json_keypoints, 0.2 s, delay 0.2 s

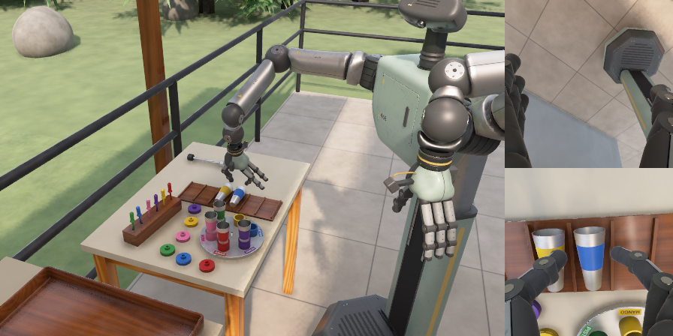R 523 -360 88, -13 -20 -97, -84 55 0, 45, tips 0 -32 145, 23 102 130, 0 30 147, -23 102 130. L 336 447 438, 0 0 -100, 0 -100 0, 126, tips 0 76 145, 23 -74 147, 0 -74 147, -23 -74 147. Base. Camera 834 1042 974, -22 -84 -50, -97 24 1
{"right": {"points": [538.6, -336.0, 204.6, 550.2, -377.5, 88.0, 495.8, -342.0, 88.1], "thumb": [0.0, -32.2, 144.7], "index": [23.0, 102.2, 129.6], "middle": [0.0, 30.5, 146.7], "ring": [-23.0, 102.2, 129.6]}, "left": {"points": [336.3, 447.4, 557.7, 336.2, 374.2, 437.8, 336.1, 520.3, 437.7], "thumb": [0.0, 75.7, 144.9], "index": [23.0, -74.1, 146.5], "middle": [0.0, -74.1, 146.5], "ring": [-23.0, -74.1, 146.5]}, "base": [0.0, 0.0, 0.000]}

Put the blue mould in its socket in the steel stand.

{"right": {"points": [535.6, -340.4, 197.7, 546.3, -383.3, 81.5, 492.3, -347.2, 81.4], "thumb": [0.0, -32.0, 144.8], "index": [23.0, 102.4, 129.3], "middle": [0.0, 30.6, 146.6], "ring": [-23.0, 102.4, 129.3]}, "left": {"points": [336.4, 447.8, 557.6, 336.2, 374.4, 437.8, 336.2, 520.5, 437.4]}, "base": [0.0, -0.1, 0.000]}
